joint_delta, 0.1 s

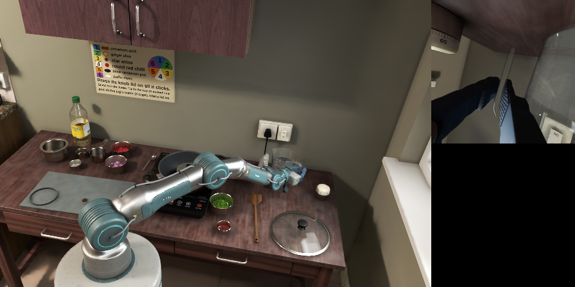R joints 69 77 48 -19 -24 18, 406 -902 97, 47 -86 -21, 88 47 3, 8. Torso joints 118. Base. Camera -858 -83 1142, 81 -24 -54, -26 -97 5

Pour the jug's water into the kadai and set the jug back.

R501494506502499499492 B500500500
